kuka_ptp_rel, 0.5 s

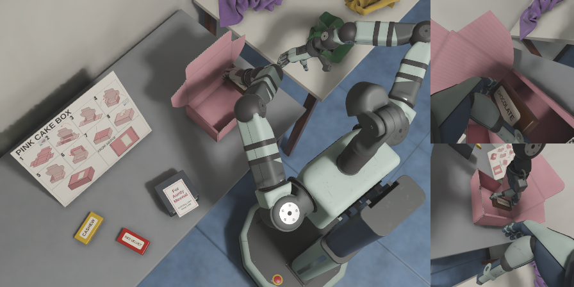R joints 138 59 34 117 32 -11 -81, 469 -234 154, 0 -1 -100, 67 74 -1, 81, tips 13 -11 103, 18 89 104, 3 89 106, -11 90 102. L joints 115 -14 52 78 58 4 10, 558 -52 110, -1 1 -100, -99 -12 1, 81, tips 13 20 98, 18 -97 100, 3 -95 102, -11 -95 100. Torso joints 698. Base. Camera -32 560 1585, 28 -25 -93, -62 -79 2

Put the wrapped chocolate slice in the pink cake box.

R: PTP_REL {A1 0.29, A2 0.03, A3 0.04, A4 0.11, A5 0.21, A6 -0.11, A7 0.13}
L: PTP_REL {A1 -9.98, A2 -1.28, A3 -1.98, A4 -4.73, A5 -1.41, A6 6.81, A7 -1.56}
SET_torso({t1 -1.4})
